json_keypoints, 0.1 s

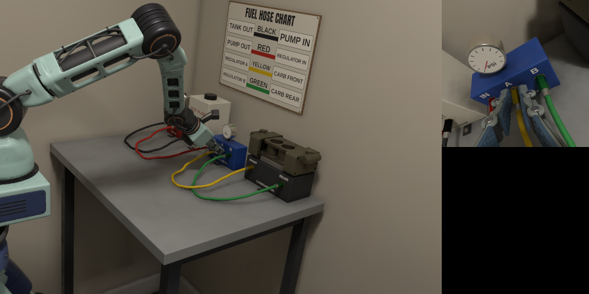R 734 111 64, 79 18 -58, -1 -95 -31, 15. Base. Camera -186 -954 580, 62 71 -34, 77 -62 12
{"arm": {"points": [638.4, 89.0, 134.2, 733.8, 127.1, 69.9, 733.4, 94.4, 59.1]}, "base": [0.0, 0.0, 0.000]}

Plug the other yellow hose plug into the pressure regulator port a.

{"arm": {"points": [646.6, 93.4, 137.4, 741.8, 121.2, 69.1, 741.5, 101.8, 63.9]}, "base": [-0.2, 0.0, 0.000]}
